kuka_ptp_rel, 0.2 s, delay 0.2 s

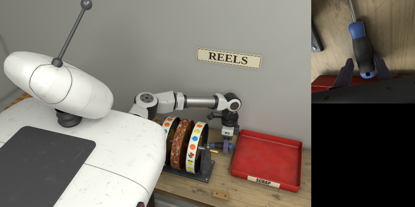R joints -8 93 101 72 74 84 -154, 753 -287 18, -18 -1 -98, 98 4 -19, 42. Torso joints 654. Base. Camera -238 -374 1009, 74 30 -60, 34 -94 -6

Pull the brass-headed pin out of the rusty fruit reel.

PTP_REL {A1 0.93, A2 1.35, A3 -0.93, A4 -1.25, A5 -0.03, A6 2.66, A7 8.95}
